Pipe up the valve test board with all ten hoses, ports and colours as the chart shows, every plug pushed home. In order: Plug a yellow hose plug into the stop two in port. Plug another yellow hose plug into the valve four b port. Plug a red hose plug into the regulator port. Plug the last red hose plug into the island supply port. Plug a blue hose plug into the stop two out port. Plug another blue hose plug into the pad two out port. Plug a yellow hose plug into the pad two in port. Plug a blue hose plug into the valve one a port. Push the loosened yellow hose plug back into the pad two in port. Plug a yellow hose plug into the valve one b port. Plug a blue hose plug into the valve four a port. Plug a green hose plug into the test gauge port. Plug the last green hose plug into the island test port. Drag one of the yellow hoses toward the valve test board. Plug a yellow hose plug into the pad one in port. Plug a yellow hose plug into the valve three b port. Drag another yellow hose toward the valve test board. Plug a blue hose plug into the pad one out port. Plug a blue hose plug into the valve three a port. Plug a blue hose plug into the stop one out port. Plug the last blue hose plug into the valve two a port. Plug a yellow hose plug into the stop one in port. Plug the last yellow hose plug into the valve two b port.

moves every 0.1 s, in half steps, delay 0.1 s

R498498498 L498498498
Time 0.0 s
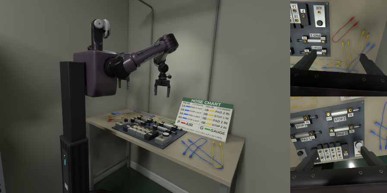C509 R536546536500600500573500431110e531458463 L452541595500600500427500569110e379456599

R498494498 L498494498
R498480498e499482506 L498480498e506482501
R498462498e499464506 L498462498e506464501
R497452496e499458506 L497452496e506456501
R497452496e499460506 L497452496e506458499
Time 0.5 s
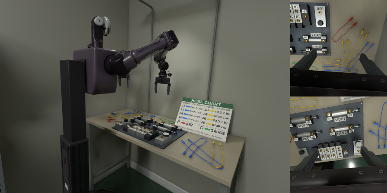C509 R536541536500600500573500431110e531454463 L452536595500600500427500569110e379452599

R500458498e499462506 L500458498e506460501
R500472498e501466508 L500472498e509466502
hold
hold
hold
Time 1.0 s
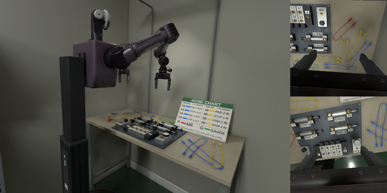C509 R536533536500600500573500431110e531445463 L452527595500600500427500569110e379443599

hold
hold
R510502486507498495500
R524510473518494489500
R544518453531488482500
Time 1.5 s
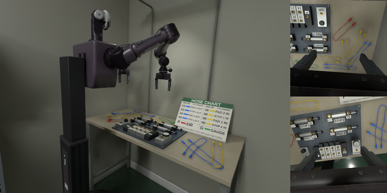C509 R537533534503600504574501432110e531446461 L452527595500600500427500569110e379443599

R561524436540484476500
R561524434540484474500e489578350
R554520441536488475500e474588367
R548516451532488476500e461614377
R543516456532488476500
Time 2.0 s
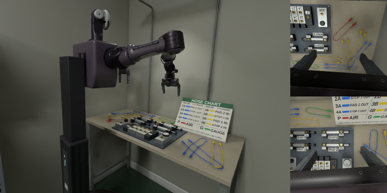C509 R553539519521590539583505444110e530464423 L453527594500600500427500569110e379443599

R543518456530490474500e424636404
R541514456526492477500e417602424
R533510459521494482500e429558448
R521504472514496485500e454528470
R508502488507498493500
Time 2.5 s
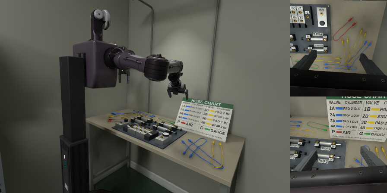C509 R564544508533572561588501452110e510495399 L452527595500600500427500569110e379443599

hold
hold
hold
hold
hold
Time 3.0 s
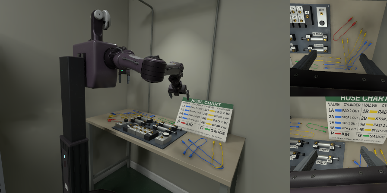C509 R565544507534571562588500453110e507497397 L453527595500600500427500569110e379443599

R493496497
R491494498
hold
hold
hold
B501498499
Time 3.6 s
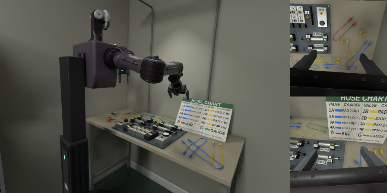C509 R564543507534570562588500452110e507497397 L453527595500600500427500569110e379443599

B505492497
B511484495
B517476492
B523468488
B527461486
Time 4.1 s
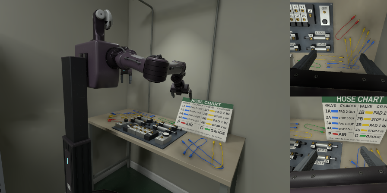C509 R571543504535570562587500451110e513497394 L460527593500600500428501570110e389443598

B531456484
B533451483
B535448481
B537446481
B538445480
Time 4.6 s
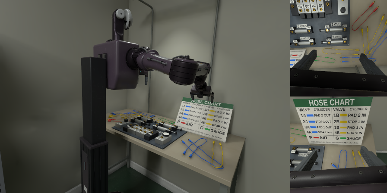C509 R603543488538571560584500446110e537497383 L498527585500600500433500574110e426443595

B537445480
B536447481
B534450483
B531455484
B527460485
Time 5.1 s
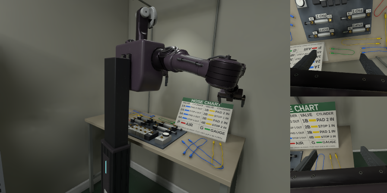C509 R639544468542571557580500440110e565497367 L542527571500600500439500579110e469443587

B523467488
B518474491
B513482493
B507490496
hold
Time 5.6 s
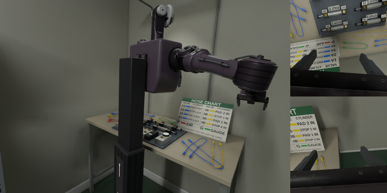C509 R658544455545571555577500436110e580497358 L565527562500600500442500582110e493443581

hold
hold
hold
hold
hold
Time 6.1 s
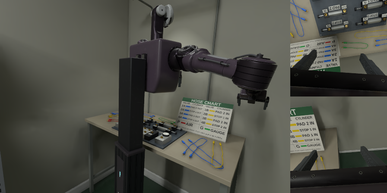C509 R657543455545570555577500436110e580497357 L565527562500600500442500582110e495443581

hold
hold
hold
hold
L486510511502506502460
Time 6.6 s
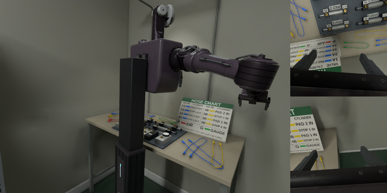C509 R658543454545570555577500436110e580497357 L566527562500600500442500582110e495443581

L474524525503514504460
L453542545505524507460
L436558563508534509500
L427566570506538511460e470522514
L426566573506540513460
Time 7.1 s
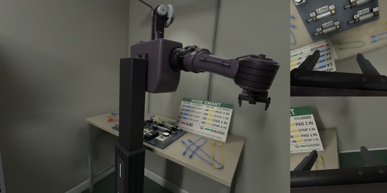C509 R659544454545570555577500436110e581497357 L557536571495600504458494590087e490447583

L426566573508540513460
L426568573507540515471
L428566572505540515500e479524508
L428566572505540515500e477528508
L428566572505540515500e474546513
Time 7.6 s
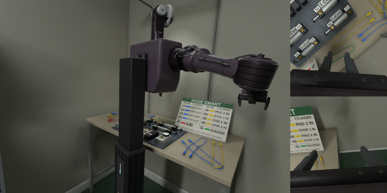C509 R658543454545571555577500436110e580497357 L537555591485598513496487599029e481454587

L426566573503538518500e472552513
L426566573503538518500e474556511
L428566572503538518500e473564509
L428566572502538520500e472564505
L426566573500538520500e476562502
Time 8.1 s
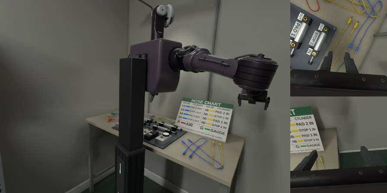C509 R658543454545570555577500436110e580497357 L518574611476594522535487593029e473469590

L428566572500538520500e482554501
L431562569500536520500e488546500
L445550557501530516500e491538498
L461536542500520510500e496526499
L480518522501510506500e502516500
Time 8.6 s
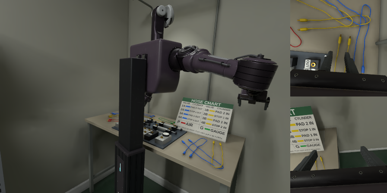C509 R658543454545570555577500436110e581497357 L499591630467589530565498576029e468483589

L493504505500504502500
hold
hold
hold
hold
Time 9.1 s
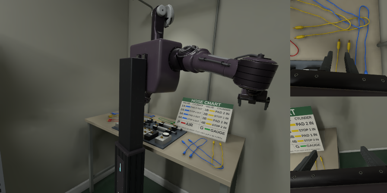C509 R658543454545571555577500436110e581497357 L496594633466588532569500573029e467485589

L499498496
hold
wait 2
L492512503507498507500
L486530511513494516500
L479550520521490527500e589550510
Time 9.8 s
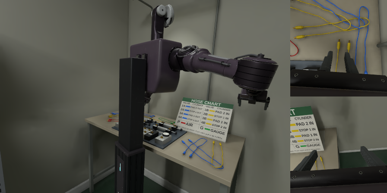C509 R658543454545570555577500436110e581497357 L496594633465588532568500573029e469486590

L474562525527486534500
L472566523529486535500
L476562523528490531500
L480554514518494521500
L485544505510498508500
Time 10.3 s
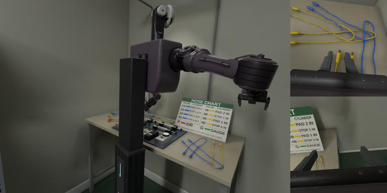C509 R659543455545571555577500436110e581497357 L489611640437563545559501581029e497506587

L490528502
L494516501500500500500
L498510500
L500508500
hold
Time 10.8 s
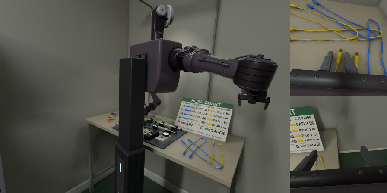C509 R658543454545570555577500436110e580497357 L487619641434559547558500581029e503516582

hold
hold
L498502500500500500471
R498498500
hold
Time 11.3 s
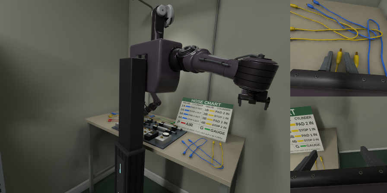C509 R658543454545570555577500436110e581497357 L487619641434558547558500582029e503517581

hold
hold
hold
L498500498
L498492498
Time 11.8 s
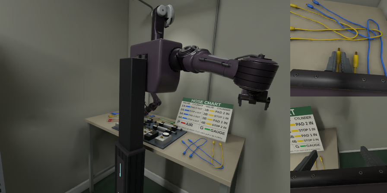C509 R658543454545570555577500436110e581497357 L488619641434558547558500582011e504517581

L498478498
L500456498500500498500
L502438491497500494500
L512424479494500487500
L526416465490498477500
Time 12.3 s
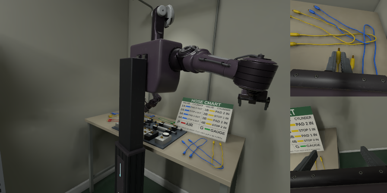C509 R658543454545571555577500436110e580497357 L488611640435561546558500581011e498507586

L538412450486498468500
L546410441483498464500e406424507
L553418435481498463500
L558434428479496463500
L566462419479496463500
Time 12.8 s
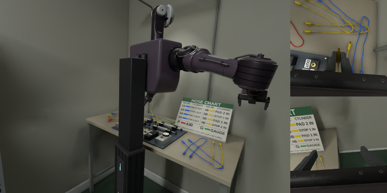C509 R658543454545570555577500436110e580497357 L500588627456582537557493582011e473486590

L577488409479496463500
L582500402479498463500
L583504397477498464500
L583506397477496462500e491496498
L583506397477496462500
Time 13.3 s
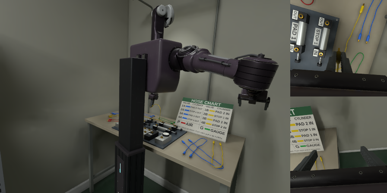C509 R658543454545571555577500436110e581497357 L523583599490598516551491586011e463484588

L583504397477496464500
L583504395475498464500
L585502397475498464500
L585500397475496464500
L585500397475496462500
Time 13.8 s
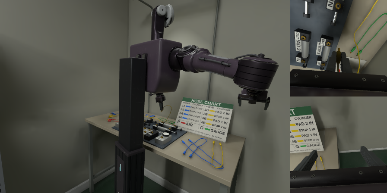C509 R658543454545570555577500436110e581497357 L546584571523597496545493589011e463486588

L581500398475498464500e523516506
L574504405475498466500e534518506
L566512417478498471500
L544532443484500481500
L523548469492500487500
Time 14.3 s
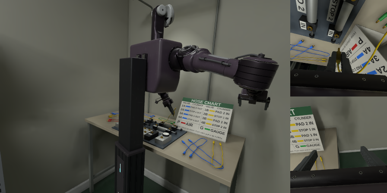C509 R658543454545570555577500436110e581497357 L566586547550584477542499591011e470491589

L508556488
L499554496
L498540500
L498526500
hold
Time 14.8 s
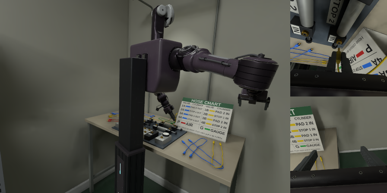C509 R658543454545570555577500436110e581497357 L569599544553581476542500591011e476498589

L498504500
hold
L496500499
hold
hold
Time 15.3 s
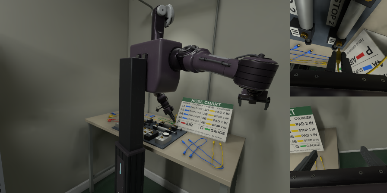C509 R658543454545570555577500436110e581497357 L569600544553581476542500591011e476499589

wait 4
L496498501
hold
hold
L498500500
L500502500
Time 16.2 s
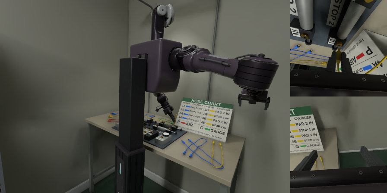C509 R658543454545570555577500436110e581497357 L568600544553581476542500591011e476499589

L500504500
L502508498
L502510498
L502508498
L500508500
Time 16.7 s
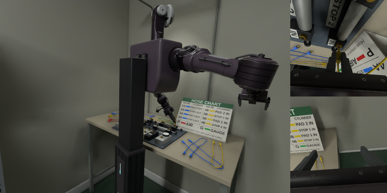C509 R658543454545570555577500436110e581497357 L569602544553581476542500591011e478500589

L498510500
L498510500
L498510500
L496512501
L496516501
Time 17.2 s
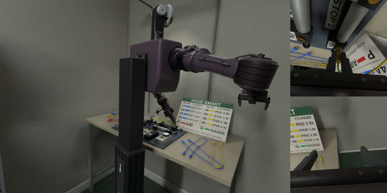C509 R658543454545570555577500436110e581497357 L569604544554581475542500591011e479501589

L498518500
L498518500e514504501
L496522501
L496524501
L498524500
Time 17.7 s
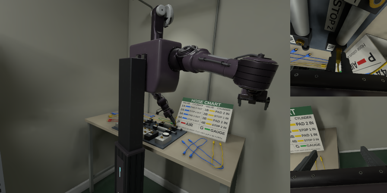C509 R658543454545570555577500436110e581497357 L569606544554580475542500591011e480502589

L498500500500500502500
hold
hold
hold
hold
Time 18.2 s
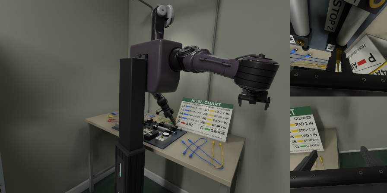C509 R659544454545571555577500436110e581497357 L569606544554581475542500591011e480502589

hold
L498500500500500500513
R498500500 L498500500500500502500
hold
hold
hold
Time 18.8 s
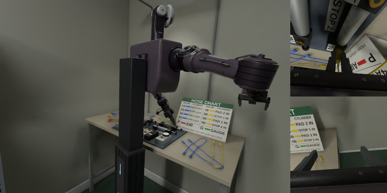C509 R659544454545570555577500436110e581497357 L569606544553581475542500591011e480502589

hold
L496496501
L492490501
L487476504
L479456508
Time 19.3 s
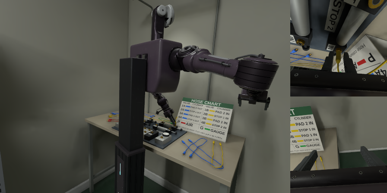C509 R659544454545570555577500436110e581497357 L569605544553581475542500591024e479501589

L476438513500500500540
L475426519502500502540
L471426532507502507540
L459448556513504514540
L446472581518506521540
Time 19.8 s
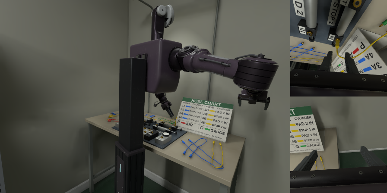C509 R658543454545570555577500436110e581497357 L563589549551583477542499591038e466492588

L437488599523508526540
L432494608526508530540
L431496610526510532529e500482502
L431494610524510532500
L431494610524508532500
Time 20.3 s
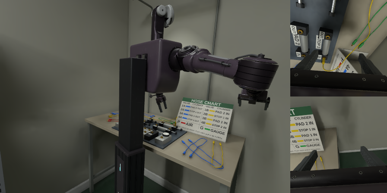C509 R658543454545570555577500436110e581497357 L546584575529596493550491586109e459486586

L430494608525508534500
L431492610523510534500
L431490610523510534500
L429490611521510535500
L429490611521510535500e535492512
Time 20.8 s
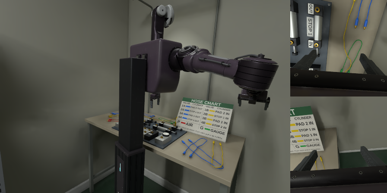C509 R658543454545570555577500436110e581497357 L528582605499599513561490579110e461484587

L430490608521510537500
L436488603519508535500
L444490585516506530500
L459490564512506522500
L477494533
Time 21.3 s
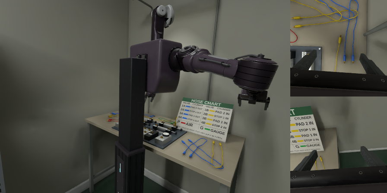C509 R658543454545571555577500436110e581497357 L511580631473592528568498573110e469483590

L491498508
L496498499502500502500
hold
hold
L498510502502500502460
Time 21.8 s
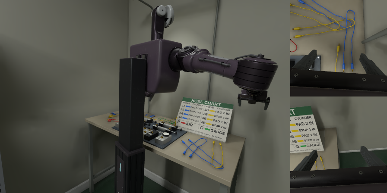C509 R658543454545570555577500436110e581497357 L507579637466588533570500572110e470484590

L495524505507502505460
L493536505510502510460
L491546508512502512460
L491550508515504514460
L489552508517504513460
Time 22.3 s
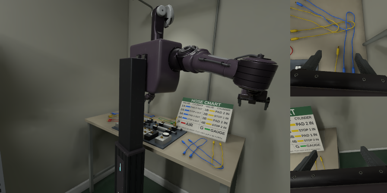C509 R658543454545571555577500436110e581497357 L506587639461583539571500571077e476487591

L489558508517504515465e561534499
L488564510519506517500e568546494
L488570512522506518500e574564484
L486572511520504519500e578576473
L488566510515504516500
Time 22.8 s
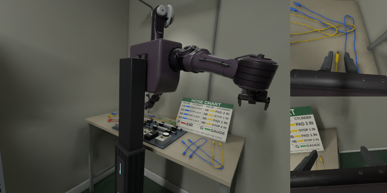C509 R658543454545571555577500436110e581497357 L504602642452570553573499568028e493499590

L490556510512504510500
L491542506
L492528503
L496516501
L498510498
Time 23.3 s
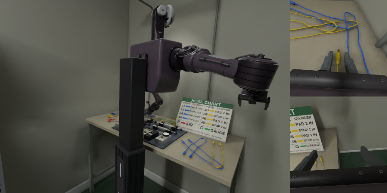C509 R658543454545570555577500436110e580497357 L501618645447559561575500566028e504513582

hold
hold
hold
hold
L498504500500500500472
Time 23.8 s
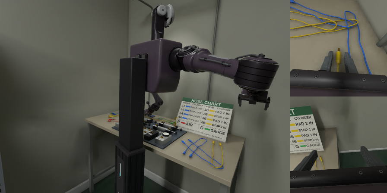C509 R658544454545570555577500436110e581497357 L501619645447559561575500566028e504515582

hold
hold
hold
hold
hold
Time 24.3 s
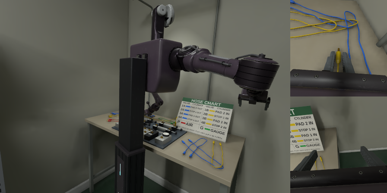C509 R659544454545570555577500436110e581497357 L501619645446558561575500566012e505515581

hold
hold
L496502501
L496494501
L498480498498500498500
L497456496
